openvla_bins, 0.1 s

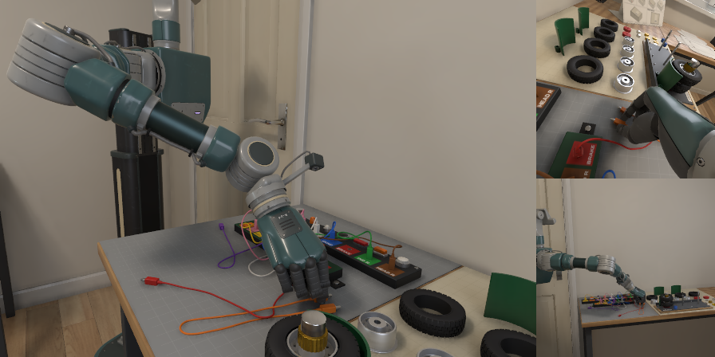R 73 174 513, 25 92 31, 35 21 -91, 0, tips 15 37 125, 16 57 126, 6 44 72, -10 41 64, -21 39 58. Base. Camera 293, 3 -98 -21

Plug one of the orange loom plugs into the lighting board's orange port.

128 128 128 128 128 128 0 128 128 128 128 128 128 128 128 127 128 128 127 128 128 128 128 128 128
